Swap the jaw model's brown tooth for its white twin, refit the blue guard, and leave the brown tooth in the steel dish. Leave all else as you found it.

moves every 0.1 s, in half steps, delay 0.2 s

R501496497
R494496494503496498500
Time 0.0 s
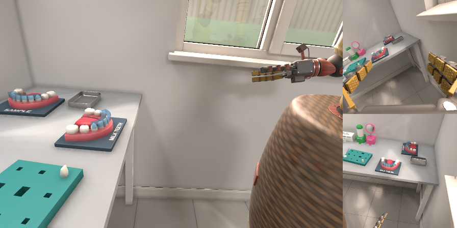C524 R588533437404524517525535590132e638417395

R483498492507492496500
R466498486515484491500
R447498478524474485500
R426498470532462480500
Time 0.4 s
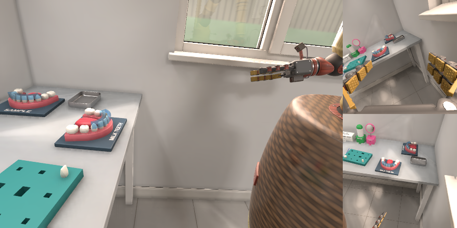C524 R585533436404526514522532592132e637417395

R410500463539452479500
R403500460543446479500
R403502460546444479460
R406502461546442484460
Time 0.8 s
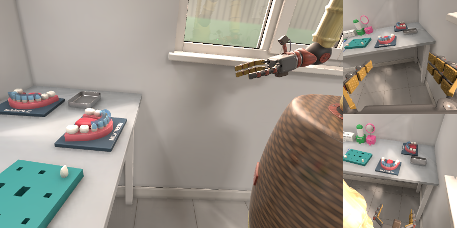C524 R569533430408538494496506600132e624412396

R411502461546440486460
R413502464545440489460
R414502466546440491460
R415502465544440495460
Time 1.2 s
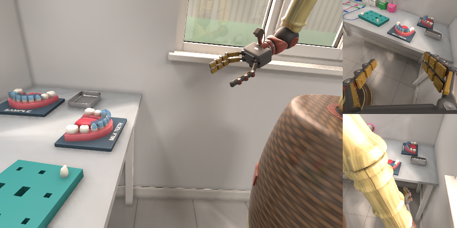C524 R549534423421554472454477586111e604405394

R419502467543440497460
R422504468543438497460
R423504469542438500462
R425504468539438502500
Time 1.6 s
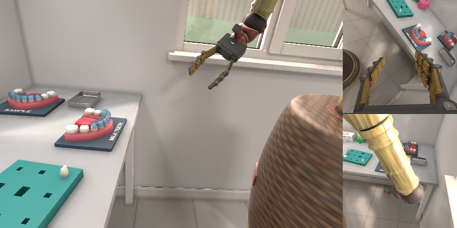C524 R531536416439569460422458546074e587401389

R427506472539436502500
R428506474538436505500
R428506474536434506500
R432506473536434506500
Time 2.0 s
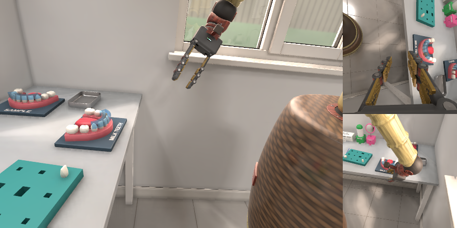C524 R514538410459581458413452493041e572399382

R432506473535434507500
R435506474533434508500
R436506476533432508500
R439508476531432509500
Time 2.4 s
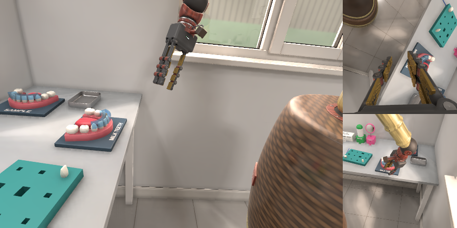C524 R499540405475590463431457442041e560399375

R440508478531432509500
R443510479529432508500
R443508479529432508500
R445510479529432508500
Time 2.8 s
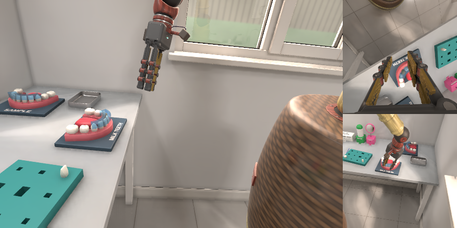C524 R486542401485596475472472408041e550400369

R446510481530430510500
R449510482527430509500
R452510482527430509500
R454510486527430509500
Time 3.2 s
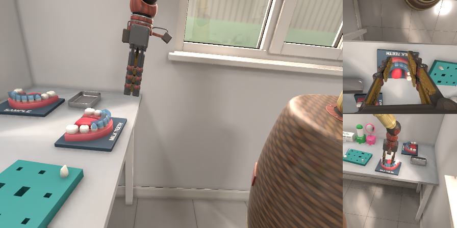C524 R474545396489599489523492403041e543402362

R457510486527430509500
R459512487527432509500
R461512486527432509500
R465512488527430509500
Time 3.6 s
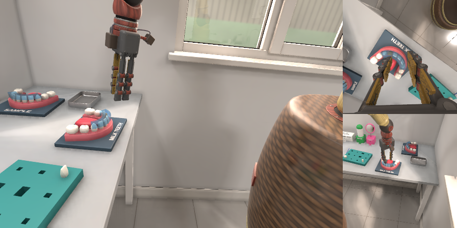C524 R464548393486599502568511427041e538404357

R470512490527430509500
R477512493524438509500
R482508494521448508500
R489506497516460507500
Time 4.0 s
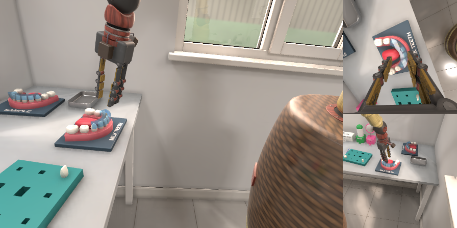C524 R456551391476596512593526473041e536406353

R493504497510474505500
R499500498505486501500
hold
hold
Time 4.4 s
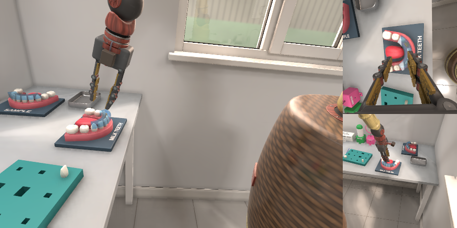C524 R453553390469594515595531500041e535407351

R503498501
hold
hold
R505494501
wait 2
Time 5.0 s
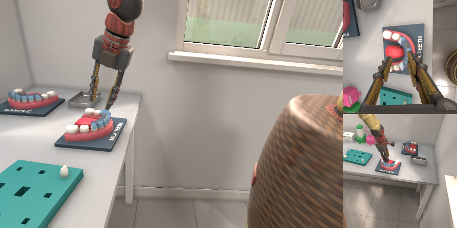C524 R453553390469594515595531501041e535407351

hold
R503498501
R504502502498500497500
R502508503495500491500
R503516505491500482500
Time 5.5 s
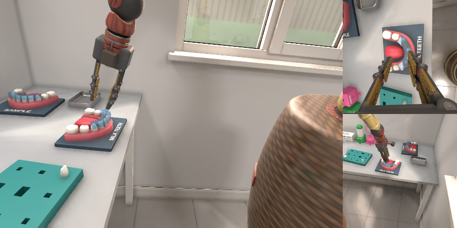C524 R454553390469594515595531501041e535407351

R502522508487500475500
R503528510484500470500
R505528509484500470500
R507528508488500477500
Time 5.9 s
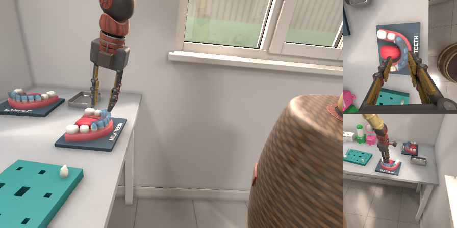C524 R454557391481598509598519500041e530411354

R507526503493500485500
R505524501498500492500
R503522501499500498482
R503518501
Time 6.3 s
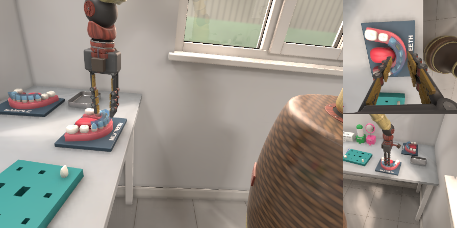C524 R454563392498600500600502499041e522419359

R503510501
R502504499
hold
hold
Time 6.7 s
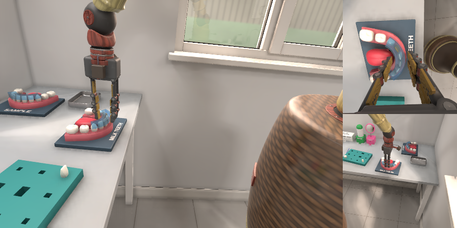C524 R455568392499600500600501499041e521422360

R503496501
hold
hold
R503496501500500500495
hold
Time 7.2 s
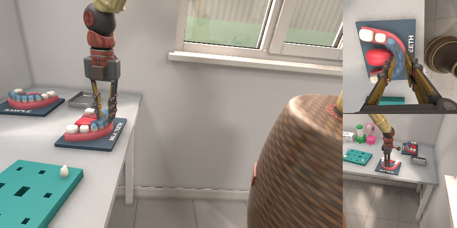C524 R455568392499600500600501499026e521423360

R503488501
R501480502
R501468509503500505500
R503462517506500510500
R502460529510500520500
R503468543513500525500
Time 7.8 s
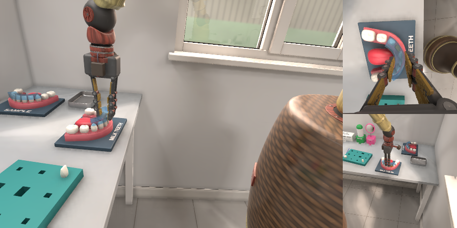C524 R454565393498600501600502499027e522420360

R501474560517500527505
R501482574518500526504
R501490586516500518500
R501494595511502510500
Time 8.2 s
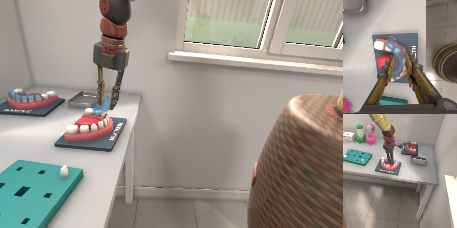C524 R454558401482598510598518500027e530414360

R502500599503502498500
R503504594497500488500
R505516579489500478500
R506528564483500473500
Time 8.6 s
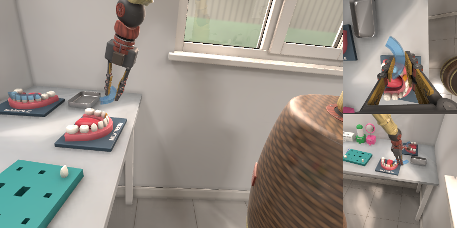C524 R454558421475595517597526501027e532416368

R507544550482500474500
R504556537484500477500
R505562523488500484500
R502558511495500491500
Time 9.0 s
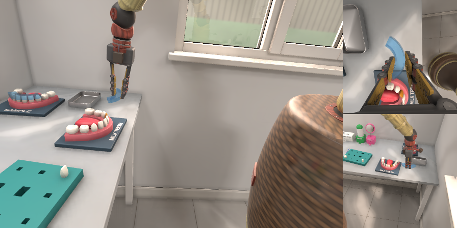C524 R455564435492600506600508499026e525430380

R503548501
R502534496501500502511
R502518496
R501508497
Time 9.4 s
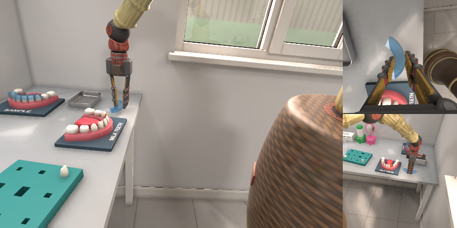C524 R455577439501600500600499499026e520444386

R501504497
hold
hold
hold
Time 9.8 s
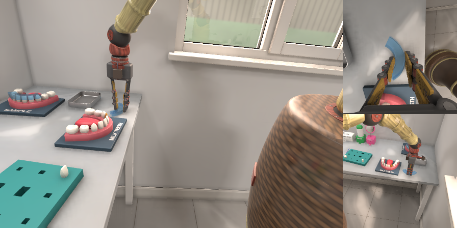C524 R455580439500600500600500499028e520446386

hold
hold
hold
hold
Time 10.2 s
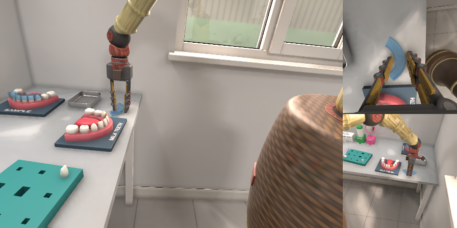C524 R455580439500600500600500499038e520446386

hold
R501496497
R500494496
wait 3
R502482499
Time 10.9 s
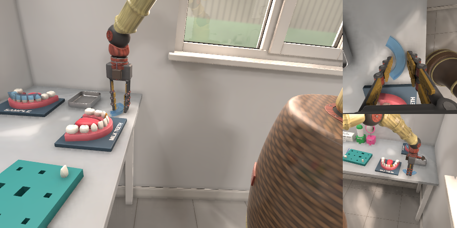C524 R455580439500600500600500499038e520446386

R502464496500500500488
R500438493505498504500
R500424484508496509500
R500422472514490515500
R498434462519486519500
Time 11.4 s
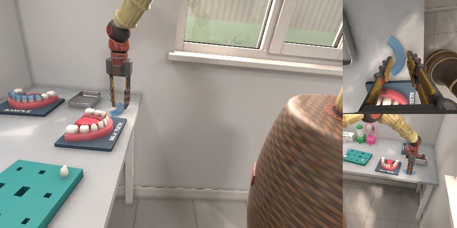C524 R455574438499600501600501499038e521441384

R498452450520482521500
R494468440519478519500
R496484428512472512500
R495494419508468505500
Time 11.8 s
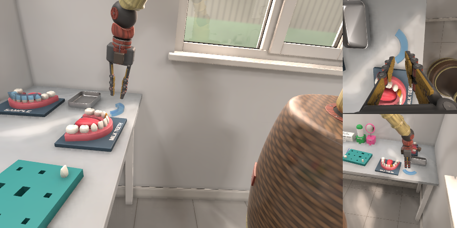C524 R454561431485598512599514510026e528423375

R496498416501468495500
R498498419496470486500
R499500433489474478500
R501504443486480473500
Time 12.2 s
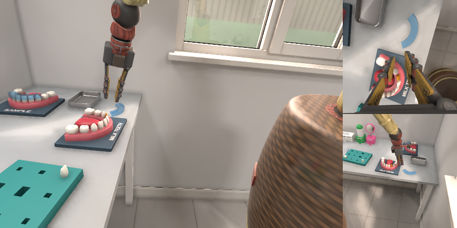C524 R453559415478596515593517531026e530417365

R504506456486484473500
R503504466487488478500
R504506479491492485500
R503506489495496491500
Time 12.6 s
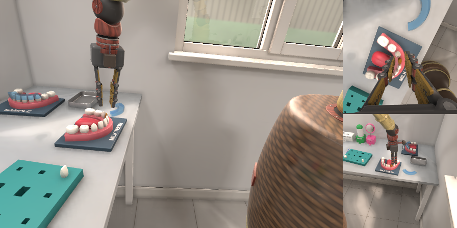C524 R452560402493600505589504545026e524419362

hold
R503498501
hold
hold
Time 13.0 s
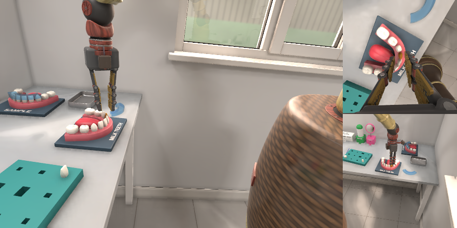C524 R452562399501600500587499549026e521422362

hold
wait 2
R504496502
hold
hold
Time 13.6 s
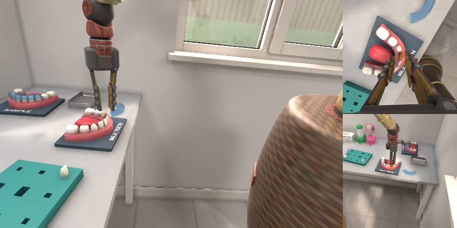C524 R452562399501600500587499548026e521422363

hold
R502506499
R502514499498498501500
R503524498
R503528501
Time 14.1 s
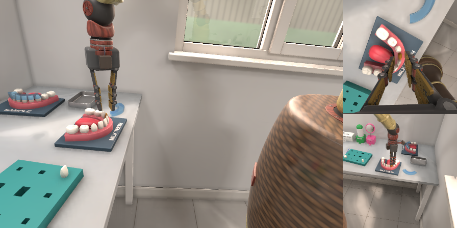C524 R453563400500600500587499548026e521422363

R503526501
R500520500501500502483
R502514499
R503508498
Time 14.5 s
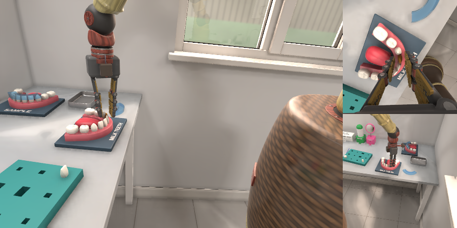C524 R453569400500600499587500549026e519426364

hold
hold
R503496501
hold
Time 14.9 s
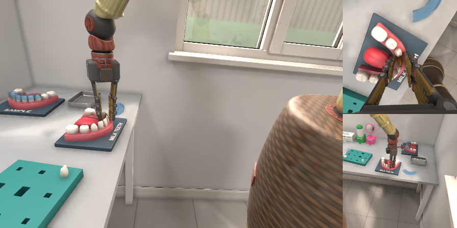C524 R453571399500600500587500549024e519427364

hold
hold
R503488501500500500496
R503478501
R503462501
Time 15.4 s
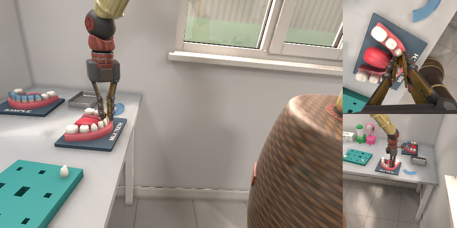C524 R453571399500600500587500549012e519427364

R501452502501500502500
R493450511504500507500
R486456520507502515500
R476466533512504523500
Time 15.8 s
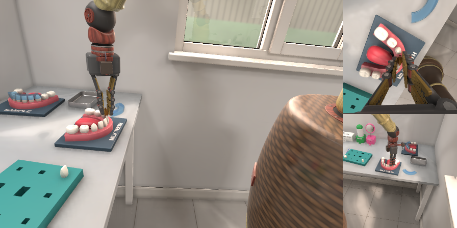C524 R453565400499600500587500549012e521423363

R467474546515506528500
R459482560518506529500
R451486570517508527500
R444488578512508523500
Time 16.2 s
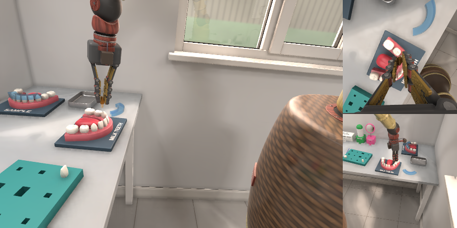C524 R447558406485599508588509547012e525418363

R440494583509508518500
R440498586506510510500
R440498586503510505500
R441496585501510502500
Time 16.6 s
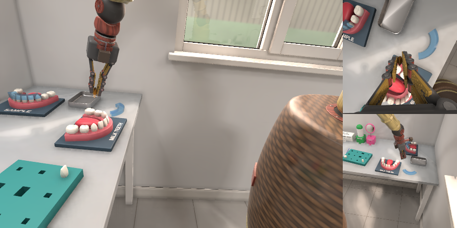C524 R436556422470594518588520544012e524422368

R441500585499510503500
R442508582499510503500
R444518578500508504500
R453528568503508505500
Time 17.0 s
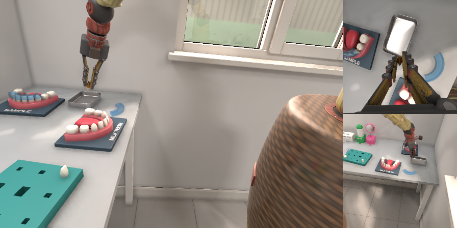C524 R423556440470593520590521537012e518435376

R463534555503506505500
R479530531503504505500
R491518512
R500504500
